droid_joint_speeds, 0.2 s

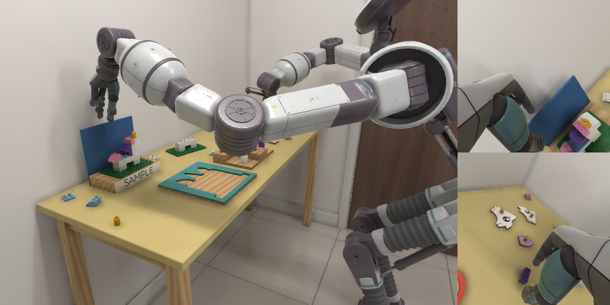R joints 140 46 -115 116 -108 103 -34, 685 -262 53, -1 1 -100, 22 -98 -1, 29, tips 22 24 154, 22 92 155, 9 55 93. L joints 110 50 -42 68 61 -80 -8, 938 526 238, 3 14 -99, -98 21 0, 29, tips 21 -24 153, 22 -92 155, 9 -54 92. Torso joints 281. Base. Camera 92 1189 461, 46 -82 -34, -87 -49 -1

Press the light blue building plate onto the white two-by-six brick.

[0.00, 0.00, 0.00, 0.00, 0.00, 0.00, 0.00, 0.76, 0.000, 0.000, 0.000, 0.000, 0.000, 0.000, 0.000, 0.000, 0.000, 0.10, 0.01, 0.07, -0.51, 0.02, 0.12, -0.53, 0.76, 0.000, 0.000, 0.000, 0.000, 0.000, 0.000, 0.000, 0.000, 0.000, 0.000, 0.000, 0.000, 0.00]
